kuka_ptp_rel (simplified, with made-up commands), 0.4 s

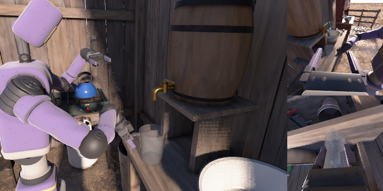R joints 56 32 -74 109 -152 90 -101, 398 -78 97, 50 -8 -86, 16 99 0, 48. L joints 31 53 17 110 -55 78 -40, 332 190 409, 32 -94 -10, -94 -31 -12, 68. Torso joints 392. Camera 173 -754 566, 36 87 -33, 93 -37 2

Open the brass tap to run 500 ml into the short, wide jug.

R: PTP_REL {A1 0.80, A2 2.35, A3 -0.69, A4 12.65, A5 2.10, A6 7.81, A7 8.67}
R: GRIP(51.8)
L: PTP_REL {A1 0.31, A2 0.12, A3 -0.14, A4 -0.07, A5 0.06, A6 -0.03, A7 0.15}
SET_torso({t1 -1.1})
